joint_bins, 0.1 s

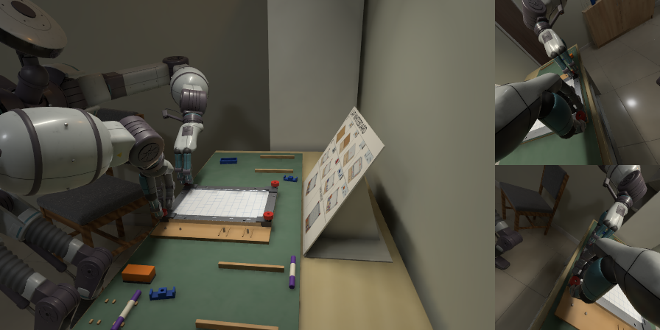R joints 138 61 -107 124 118 -49 -45, 566 -126 844, 0 4 -100, -7 100 4, 25, tips 22 35 153, 34 81 155, 9 81 155. L joints 139 58 -109 128 102 -42 -17, 567 84 847, 0 -3 -100, -17 98 -3, 25, tips 22 -35 153, 34 -81 155, 9 -81 154. Torso joints 280. Base. Camera 932 -871 1242, -16 93 -34, 99 16 -4

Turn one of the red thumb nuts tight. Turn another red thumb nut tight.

127 128 128 127 129 127 126 54 128 128 128 128 128 128 128 128 128 130 129 126 135 99 126 169 55 128 128 128 128 128 128 128 128 128 128 128 128 128
